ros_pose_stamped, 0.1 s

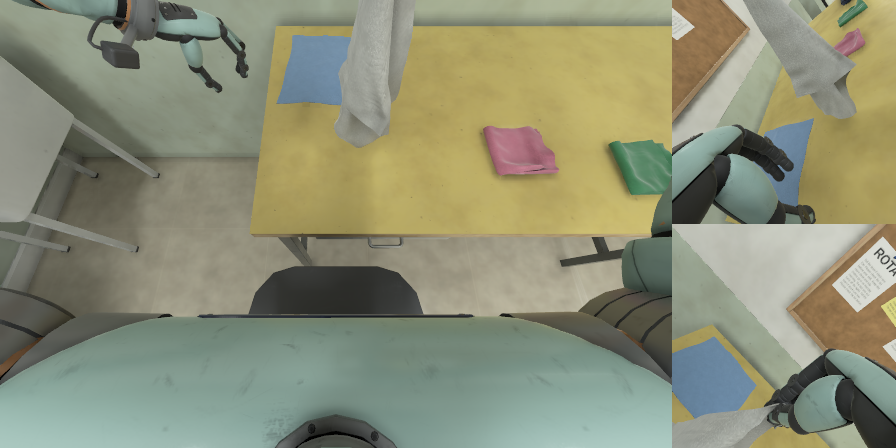R 502 -68 1254, 13 -1 -99, 99 -1 13, 0, tips 11 38 104, 18 39 105, 3 40 106. L 483 182 1044, 5 -7 -100, -63 77 -9, 36, tips 13 -15 104, 18 -64 105, 3 -64 105. Base. Head 0 63. Camera 126 1 1325, 32 0 -95, 0 -100 0
right_pose: {position: {x: 0.5015, y: -0.0677, z: 1.2537}, orientation: {x: 0.708, y: 0.703, z: 0.045, w: 0.048}}
right_gripper: {position: 0.0000}
right_thumb: {thumb_x: 0.0114, thumb_y: 0.0377, thumb_z: 0.1041}
right_index: {index_x: 0.0184, index_y: 0.0395, index_z: 0.1046}
right_middle: {middle_x: 0.0031, middle_y: 0.0399, middle_z: 0.1058}
left_pose: {position: {x: 0.4829, y: 0.1817, z: 1.0444}, orientation: {x: -0.336, y: 0.941, z: -0.041, w: 0.014}}
left_gripper: {position: 0.0362}
left_thumb: {thumb_x: 0.0127, thumb_y: -0.0151, thumb_z: 0.1044}
left_index: {index_x: 0.0179, index_y: -0.0640, index_z: 0.1054}
left_middle: {middle_x: 0.0034, middle_y: -0.0637, middle_z: 0.1054}
base: {forward: 0.0000, left: 0.0000, turn_left: 0.000}
head: {pan: -0.001, tilt: 1.100}

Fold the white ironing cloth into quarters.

right_pose: {position: {x: 0.5013, y: -0.0675, z: 1.2538}, orientation: {x: 0.708, y: 0.703, z: 0.045, w: 0.048}}
right_thumb: {thumb_x: 0.0177, thumb_y: 0.0699, thumb_z: 0.0845}
right_index: {index_x: 0.0140, index_y: 0.0168, index_z: 0.0906}
right_middle: {middle_x: 0.0052, middle_y: 0.0265, middle_z: 0.0974}
left_pose: {position: {x: 0.4827, y: 0.1819, z: 1.0445}, orientation: {x: -0.336, y: 0.941, z: -0.041, w: 0.014}}
left_gripper: {position: 0.0359}
left_thumb: {thumb_x: 0.0126, thumb_y: -0.0153, thumb_z: 0.1044}
left_index: {index_x: 0.0180, index_y: -0.0639, index_z: 0.1054}
left_middle: {middle_x: 0.0037, middle_y: -0.0644, middle_z: 0.1053}
head: {pan: -0.002, tilt: 1.099}
